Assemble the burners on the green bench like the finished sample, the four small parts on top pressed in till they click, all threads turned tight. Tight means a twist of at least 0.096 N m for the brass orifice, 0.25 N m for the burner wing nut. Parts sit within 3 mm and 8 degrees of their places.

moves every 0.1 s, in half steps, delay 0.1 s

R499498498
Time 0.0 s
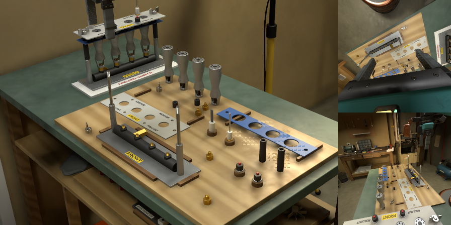C529 R456608552500600500457500590110

R506502494500504500500
R520508487500510500500
R546528476500520500500
R572550465500528500460
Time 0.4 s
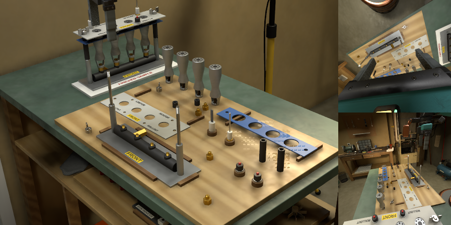C529 R458609551500600500460500592110

R592572458500536500460
R600582453500540500460
R601588450499542498460
R601592450499540498466
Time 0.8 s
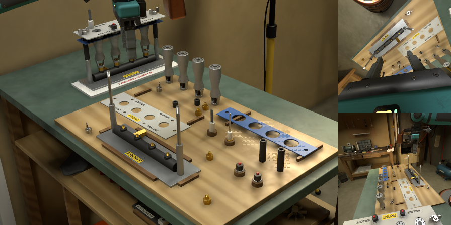C529 R474622544499600500481500598056

R599594451499540498500
R598596454500540500500
R597598455499540498500
R595602456499538498500
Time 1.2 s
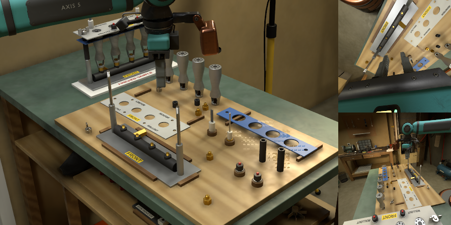C529 R492639536499600500506500600032

R591604456499536498500
R589606457499536498500
R578608462499532498500
R566604469499528498500
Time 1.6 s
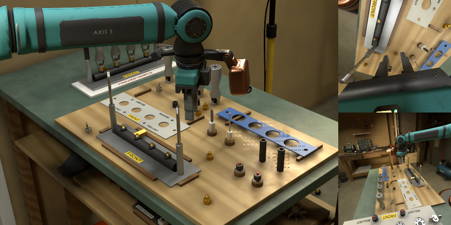C529 R509658528499600500528500596032

R545588477499518498500
R528568488501512497500
R510542494
R502522499
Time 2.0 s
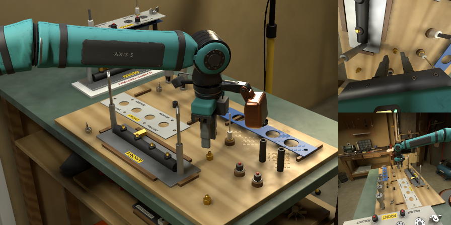C529 R517674524500600500539500592032

R498506501500500500500
R498500501
hold
hold
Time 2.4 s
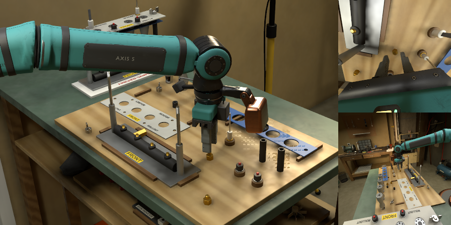C529 R517676524500600500539500592032

hold
hold
hold
R496496500
R496494500
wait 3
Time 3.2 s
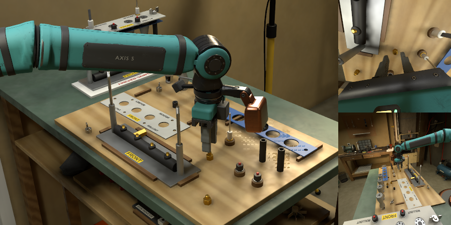C529 R517675524500600500539500592032

R499510503500506500500
R498524504500512500500
R498532504
R497532502500506500500
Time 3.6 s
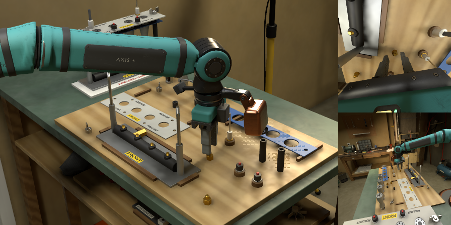C529 R517678525500600500543500590032

R498526501
R498522501
hold
hold
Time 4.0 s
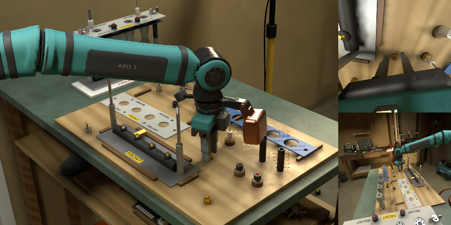C529 R517683525500600500545500590032

hold
R498498501499500498478
hold
hold
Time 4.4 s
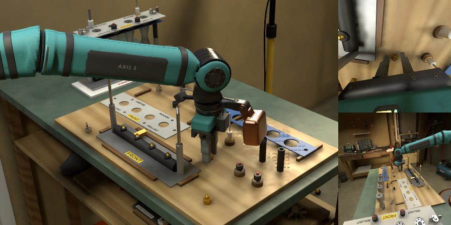C529 R517684525500600500545500590020

hold
hold
R497496499500500500494
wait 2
R489476505
R473454514500496500500
R441428529500490500500
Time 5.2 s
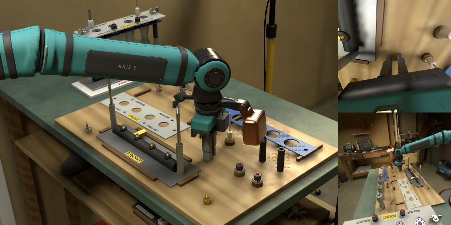C529 R517683525500600500545500590015

R408418545500484500500
R383418558500478500500
R372424562500476500500
R368432564501476502500
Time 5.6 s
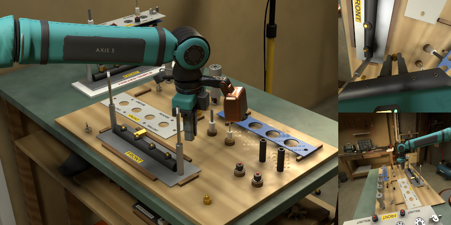C529 R503670531501600500537500593015

R366440565501476502500
R365448566501476502500
R365458564501476502500
R384478555501480502500
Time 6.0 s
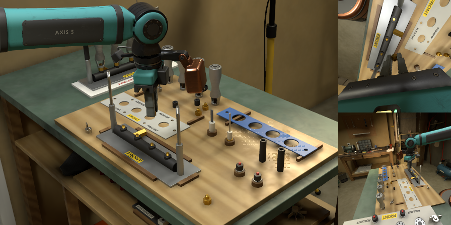C529 R480659543501600500523500597015

R411504543501484502500
R449540524
R478566511
R494570501
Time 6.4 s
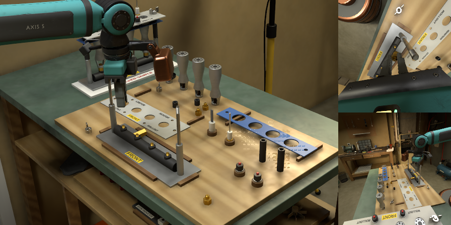C529 R463659551500600500512500599015

R497556499
R497532499
R499514498
hold
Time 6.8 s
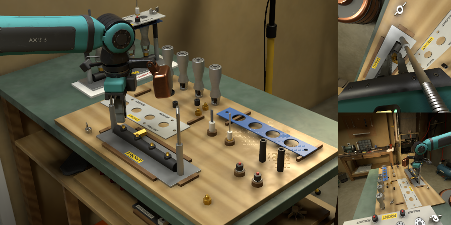C529 R462670551500600500512500599015

hold
hold
R497498499
hold
hold
R498498497
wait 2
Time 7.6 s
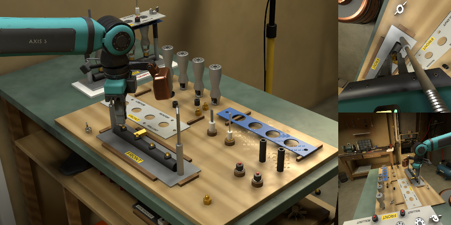C529 R462670551500600500512500599015

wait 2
R500502500
R501504502
R501508502
R500510500
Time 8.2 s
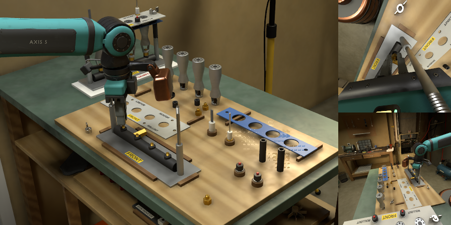C529 R463671551500600500512500599015

R499510498
R499510498
R499506498
hold
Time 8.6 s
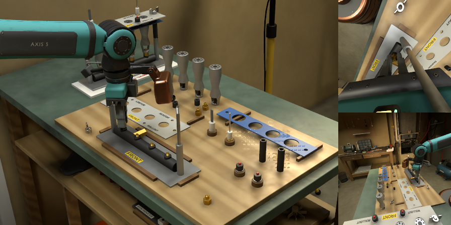C529 R463673551500600500512500599015

hold
R498500501500546500500
R498500501500592500500
R498500501500628500500
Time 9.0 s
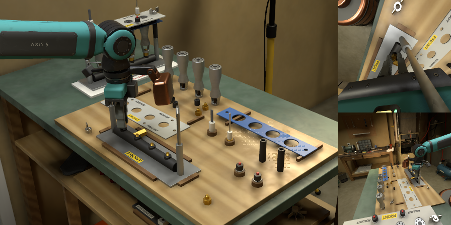C529 R463673551500600500526500597015

R500500500500634500500
R500500500500636500500
R500500500500622500500
R500500500500544500500
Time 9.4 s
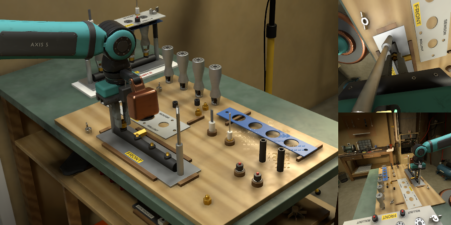C529 R463673551500600500588500548015

R497500499500456500510
R497500499500390500509
R497500499500368500500
R499498498500366500500
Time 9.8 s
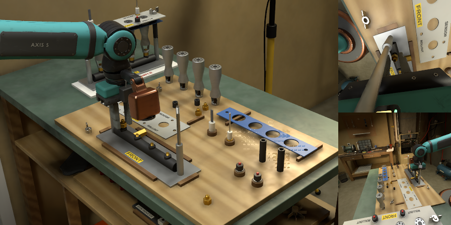C529 R463674551500600500581500559024

R501498497500378500500
R501498497502452499500
R499496498502540499486
R497496499502608499500
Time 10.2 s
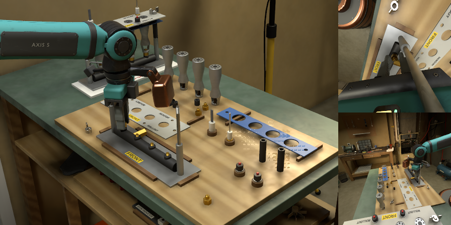C529 R463674551500600500527500596017

R497496499500632500500
R497496499500636500500
R499496498500626500494
R499496498500552500500
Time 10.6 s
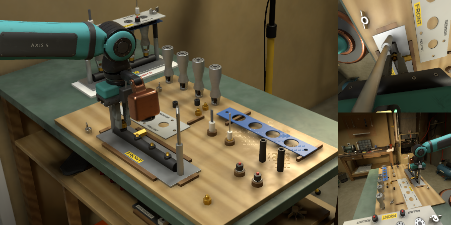C529 R463674551500600501587500549015

R500496500498462501510
R498496501498392501509
R498498501500368500500
R497498499502364499500
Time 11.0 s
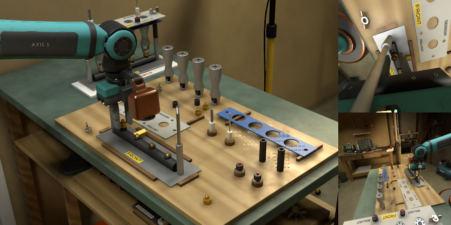C529 R463674551500600500575501566025

R498498497502374499500
R499498498500448500500
R499498498500538500486
R499498498500608500500
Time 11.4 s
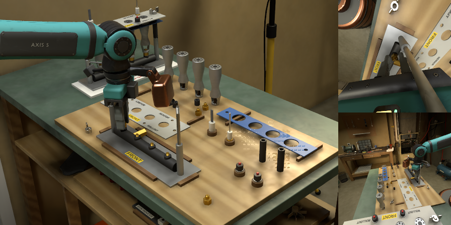C529 R463674551500600500524500597024

R499498498499632498500
R499498498500638500500
R499498498500626500494
R499498498500552500500
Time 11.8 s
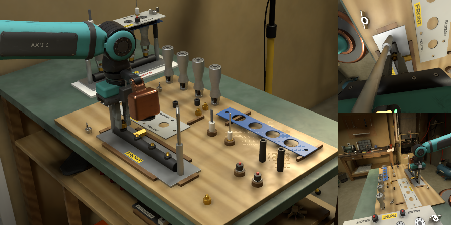C529 R463674551500600500587500549015

R499498498500462500510
R499498498500394500509
R497498499500368500500
R498498501499364498500
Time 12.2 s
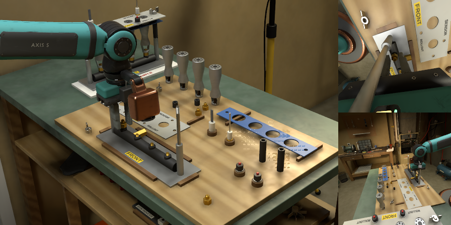C529 R463674551500600500575500566024

R498498501500374500500
R499498498502448499500
R499498498502538499486
R499496498502608499500
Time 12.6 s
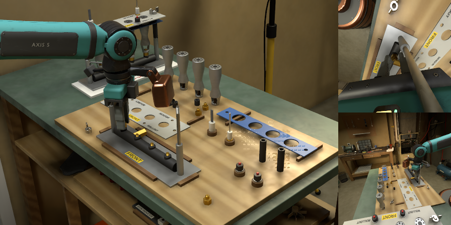C529 R463674551500600500524500597024

R497496499500632500500
R497496499500636500500
R497496499500626500494
R497496499500552500500
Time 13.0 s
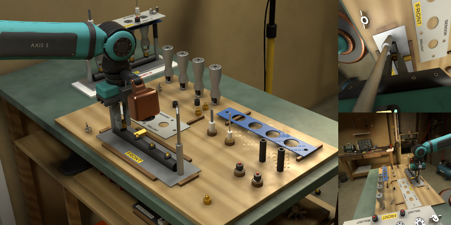C529 R463674551500600500587500549015

R498496501500462500510
R498496501500392500509
R498496501500368500500
R497496499500362500500
